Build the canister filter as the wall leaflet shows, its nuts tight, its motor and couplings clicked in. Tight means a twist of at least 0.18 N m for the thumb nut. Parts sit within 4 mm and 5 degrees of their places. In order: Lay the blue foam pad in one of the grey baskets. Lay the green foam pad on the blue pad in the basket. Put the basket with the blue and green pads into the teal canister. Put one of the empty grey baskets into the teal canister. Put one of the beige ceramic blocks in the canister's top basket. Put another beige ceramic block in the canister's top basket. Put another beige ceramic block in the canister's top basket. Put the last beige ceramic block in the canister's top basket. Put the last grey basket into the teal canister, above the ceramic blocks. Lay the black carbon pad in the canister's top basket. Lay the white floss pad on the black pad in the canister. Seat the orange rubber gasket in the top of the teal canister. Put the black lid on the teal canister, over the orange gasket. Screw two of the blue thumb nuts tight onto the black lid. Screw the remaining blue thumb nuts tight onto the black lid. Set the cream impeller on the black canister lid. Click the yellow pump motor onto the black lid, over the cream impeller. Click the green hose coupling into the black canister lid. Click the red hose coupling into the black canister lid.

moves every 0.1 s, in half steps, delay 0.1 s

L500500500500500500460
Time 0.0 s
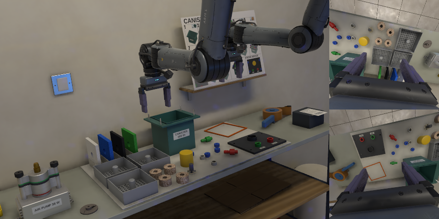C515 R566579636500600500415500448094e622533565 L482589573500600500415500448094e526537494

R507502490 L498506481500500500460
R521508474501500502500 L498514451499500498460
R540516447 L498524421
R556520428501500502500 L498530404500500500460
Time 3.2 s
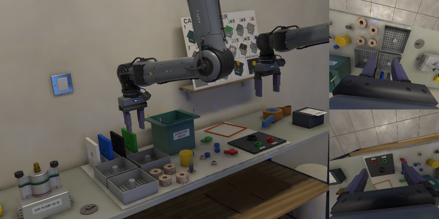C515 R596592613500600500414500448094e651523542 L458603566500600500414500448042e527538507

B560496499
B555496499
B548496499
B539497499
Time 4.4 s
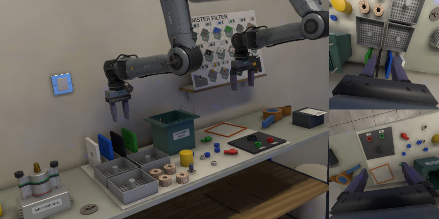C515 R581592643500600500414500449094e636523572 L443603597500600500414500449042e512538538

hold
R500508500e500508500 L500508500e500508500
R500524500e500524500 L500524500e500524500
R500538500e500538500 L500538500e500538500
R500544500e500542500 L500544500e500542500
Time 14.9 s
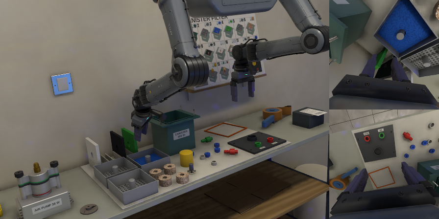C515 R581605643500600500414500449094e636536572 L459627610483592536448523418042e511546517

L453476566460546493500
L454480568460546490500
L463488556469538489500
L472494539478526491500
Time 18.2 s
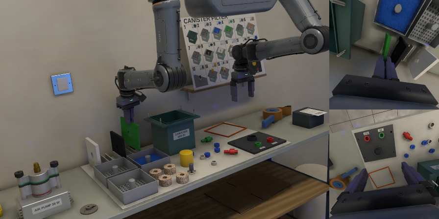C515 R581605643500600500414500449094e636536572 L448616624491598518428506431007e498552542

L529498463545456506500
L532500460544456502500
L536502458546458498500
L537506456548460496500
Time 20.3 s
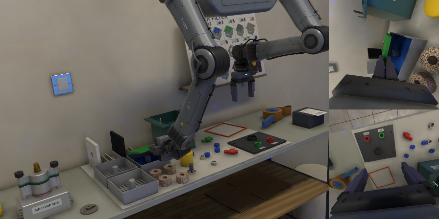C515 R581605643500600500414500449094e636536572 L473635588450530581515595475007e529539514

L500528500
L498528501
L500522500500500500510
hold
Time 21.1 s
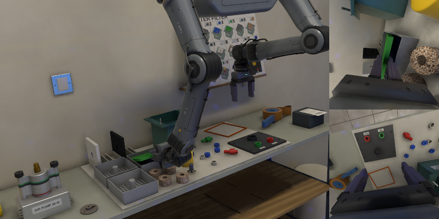C515 R581605643500600500414500449094e636536572 L473642588450530581515596475017e524543518

L514502479
L525500461496500501500
L520492467478506504500
L507482490462512506532
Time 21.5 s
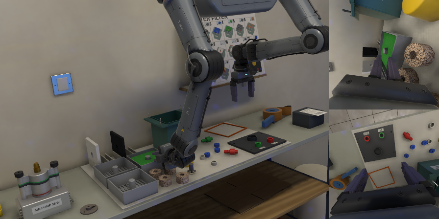C515 R581605643500600500414500449094e636536572 L477642583450533580515594471017e525542516

L493478510452518509500
L486480521446522509500
L484486525445526507500
L484494525445530507500
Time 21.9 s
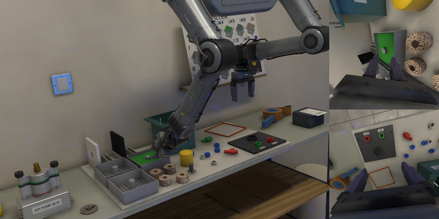C515 R581605643500600500414500449094e636536572 L475638585459558570502577437040e534534508

L484500522445534504500
L484504522448536502500
L485508524450538498500
L485510524452540496500
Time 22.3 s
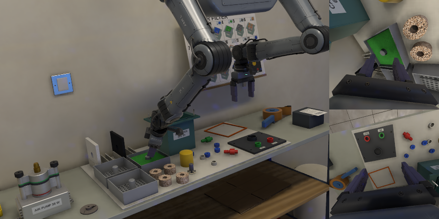C515 R581605643500600500414500449094e636536572 L471638591475585547476542412049e526537507

L487508523454542495500
L489508521454542492500
L489506519454542490500
L488504517456542488500
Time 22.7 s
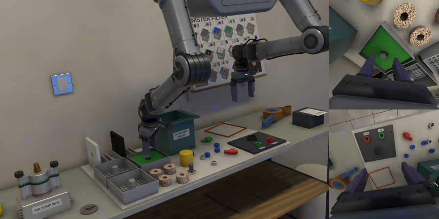C515 R581605643500600500414500449094e636536572 L468640596491597520448513415049e511545514

L491504514463538491500
L494504512473528491500
L498504504484516492500
hold
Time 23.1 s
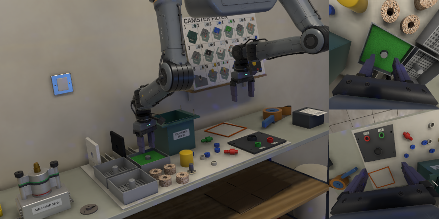C515 R581605643500600500414500449094e636536572 L466640599500600500431500427049e503549524

hold
hold
L498508501
L500518500
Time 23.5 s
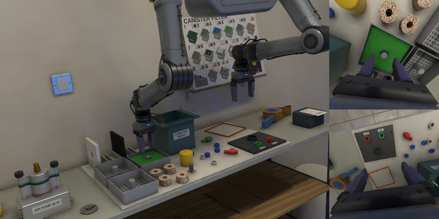C515 R581605643500600500414500449094e636536572 L466641599500600500431500427049e502549525

L500530500
L500540500
L500536500
L500524500501498502500
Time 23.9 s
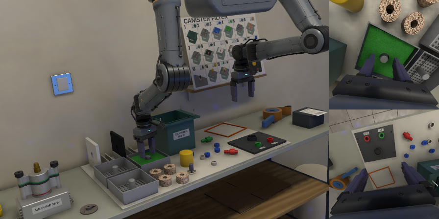C515 R581605643500600500414500449094e636536572 L466649599500600500431500427049e500550527

hold
L500502500500500500500
hold
L500500500500500500464
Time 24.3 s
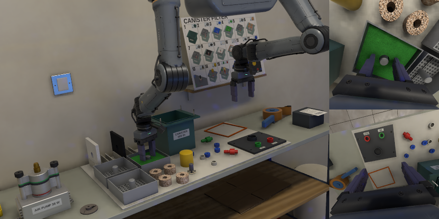C515 R581605643500600500414500449094e636536572 L466650599500600500432500427049e499550527

hold
hold
hold
hold
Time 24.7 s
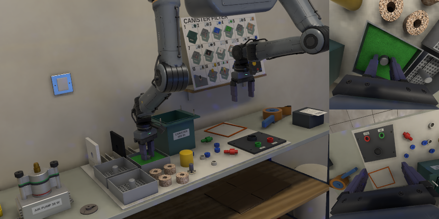C515 R581605643500600500414500449094e636536572 L466650599500600500432500427026e499550527

hold
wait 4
L500480500
L501454502
L505426506500496497500
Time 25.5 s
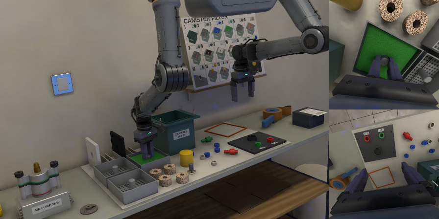C515 R581605643500600500414500449094e636536572 L466647599500600500432500427023e501550526

L509402508502494496500
L507392510503492498500
L503392510502490499500
L495394514498492501500
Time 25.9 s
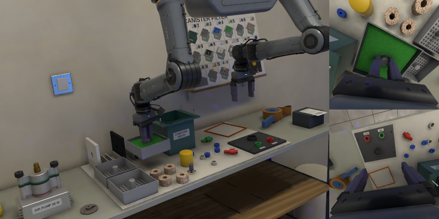C515 R581605643500600500414500449094e636536572 L468628600501600502435502424023e510548525

L491396517496496505500
L500406530496500505500
L519422548497504502500
L541444567
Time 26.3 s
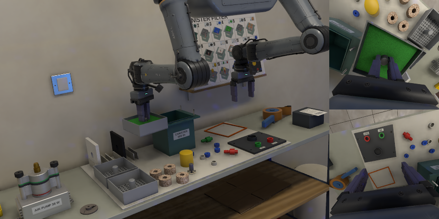C515 R581605643500600500414500449094e636536572 L467606604499600500437499422023e516549528

L555464579502504499500
L563480583500504497500
L566492586500504497500
L564502590500504497500
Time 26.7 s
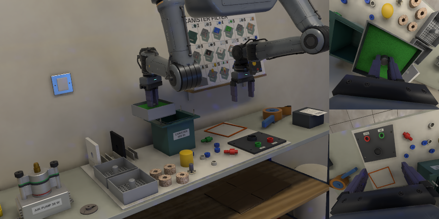C515 R581605643500600500414500449094e636536572 L479597621499600499435499424023e509551537

L560512588500504500500
L553524583500504500500
L542536571502504499500
L528536547504504499500
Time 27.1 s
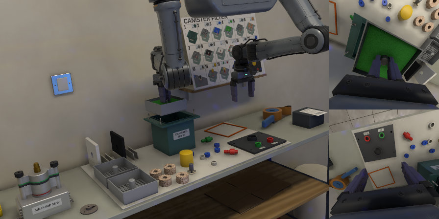C515 R581605643500600500414500449094e636536572 L492599640499600499433498426023e503553551

L514530522
L504518505
hold
hold
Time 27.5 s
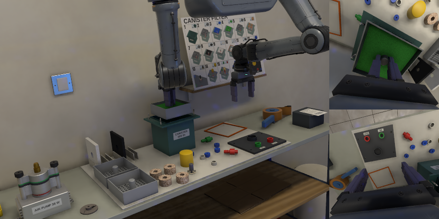C515 R581605643500600500414500449094e636536572 L496606646499600501432500427023e500552556

L500502500
L500506500
L500516500
L500530500
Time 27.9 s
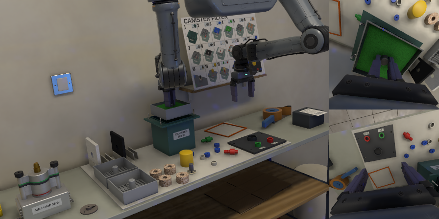C515 R581605643500600500414500449094e636536572 L496607646500600501432500427023e500552556

L500550500498500501500
L500568500
L500580500
L502588499
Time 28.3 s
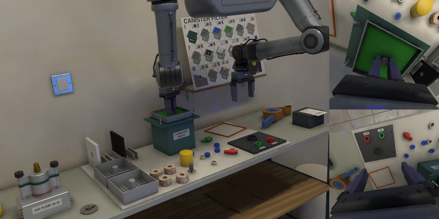C515 R581605643500600500414500449094e636536572 L496618646499600500432499427023e497552557

L500592500e477496523
L500590500
L498578501
L500562500
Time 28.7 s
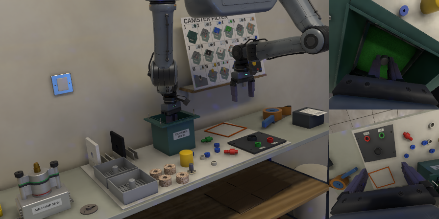C515 R581605643500600500414500449094e636536572 L496640646499600500432499427023e492551564

L500540500
L500520500500500500515
L500506500
hold
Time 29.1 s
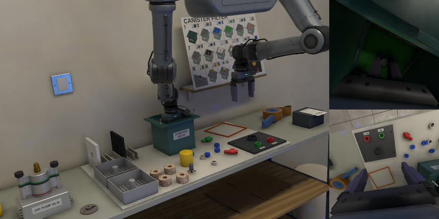C515 R581605643500600500414500449094e636536572 L496648646499600500432499427023e492551567

L500500500
hold
hold
hold
hold
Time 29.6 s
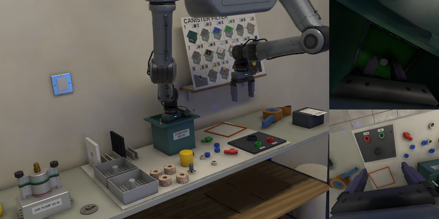C515 R581605643500600500414500449094e636536572 L496648646499600500432499427038e492551567

L500468500
L500434500
L499412498
L499400498
